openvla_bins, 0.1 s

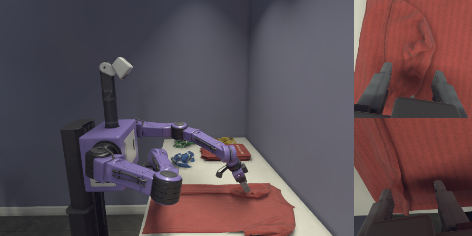R -65 356 1178, 11 84 52, -18 54 -82, 59. L 341 335 1161, 49 80 34, -2 40 -92, 58. Base. Camera 1456, -3 -98 -21

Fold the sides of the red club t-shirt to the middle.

127 124 120 122 117 128 168 121 120 128 125 126 136 164 128 128 128
